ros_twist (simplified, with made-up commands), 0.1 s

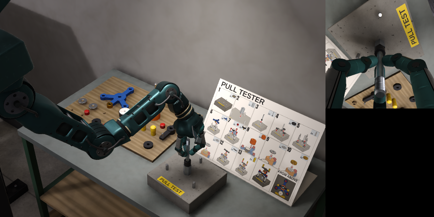R 525 -268 160, 0 0 -100, -29 96 0, 8, tips 0 -13 150, 11 7 151, -10 6 151. Base. Camera -562 -813 1271, 68 40 -61, 50 -87 -1

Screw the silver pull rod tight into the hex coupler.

twist: {linear: {x: 0.000, y: -0.004, z: 0.004}, angular: {x: -0.04, y: 0.00, z: 0.64}}
gripper: {position: 0.000}
thumb: {thumb_x: 0.000, thumb_y: 0.108, thumb_z: -0.069}
index: {index_x: -0.130, index_y: -0.075, index_z: -0.104}
middle: {middle_x: 0.128, middle_y: -0.079, middle_z: -0.108}
cmd_vel: {linear: {x: 0.000, y: 0.000}, angular: {z: 0.00}}
